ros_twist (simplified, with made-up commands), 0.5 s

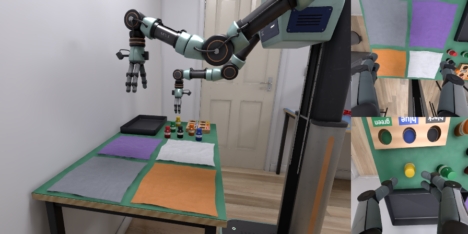R 532 -400 116, 0 0 -100, 0 100 0, 48, tips 0 -33 145, 12 32 147, -12 32 147. L 613 125 315, 0 0 -100, 0 -100 0, 126, tips 0 75 145, 12 -74 147, -12 -74 147. Base. Camera 341 850 386, 16 -96 -24, -98 -17 2

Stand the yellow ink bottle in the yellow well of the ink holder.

right_twist: {linear: {x: -0.001, y: 0.001, z: -0.012}, angular: {x: 0.00, y: 0.00, z: 0.00}}
right_gripper: {position: 0.049}
right_thumb: {thumb_x: 0.000, thumb_y: 0.000, thumb_z: 0.000}
right_index: {index_x: 0.000, index_y: 0.000, index_z: 0.000}
right_middle: {middle_x: 0.000, middle_y: 0.000, middle_z: 0.000}
left_twist: {linear: {x: 0.000, y: 0.000, z: 0.000}, angular: {x: 0.00, y: 0.00, z: 0.00}}
left_gripper: {position: 0.126}
left_thumb: {thumb_x: 0.000, thumb_y: 0.000, thumb_z: 0.000}
left_index: {index_x: 0.000, index_y: 0.000, index_z: 0.000}
left_middle: {middle_x: 0.000, middle_y: 0.000, middle_z: 0.000}
cmd_vel: {linear: {x: 0.000, y: 0.000}, angular: {z: 0.000}}
